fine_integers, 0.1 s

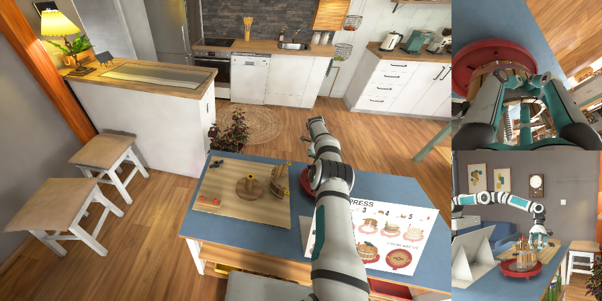R 818 -197 144, 5 -42 -91, -11 -90 41, 12, tips 0 -15 143, 5 -5 138, 9 4 141, -13 10 144, -17 0 143. Base. Camera 26 201 877, 71 13 -69, 18 -98 0
81822,-19728,14371,27051,-1283,961,1175,0,-1527,14271,464,-523,13760,895,430,14080,-1279,1030,14366,-1713,0,14348,0,0,0

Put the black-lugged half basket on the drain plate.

81901,-19722,14363,27023,-1255,927,0,0,135,13184,-827,219,12727,-756,-1002,12444,649,-979,12394,1006,200,12464,0,-1,-1
